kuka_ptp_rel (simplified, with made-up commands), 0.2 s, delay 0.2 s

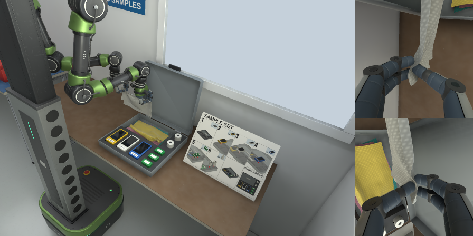R joints 15 -20 121 -2 -109 -16, 381 -285 202, 53 1 -85, 85 0 53, 0, tips 0 -6 141, 12 9 145, -12 9 144. L joints -52 3 100 6 -108 54, 382 -93 202, 53 0 -85, -85 0 -53, 0, tips 0 6 141, 12 -8 145, -12 -8 144. Torso joints 823. Base. Camera -578 -1057 982, 70 40 -59, 55 -83 9

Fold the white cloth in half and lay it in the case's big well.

R: PTP_REL {A1 5.29, A2 2.67, A3 -2.15, A4 -0.70, A5 -0.18, A6 -5.50}
L: PTP_REL {A1 -1.84, A2 4.35, A3 -5.72, A4 0.10, A5 1.57, A6 1.69}
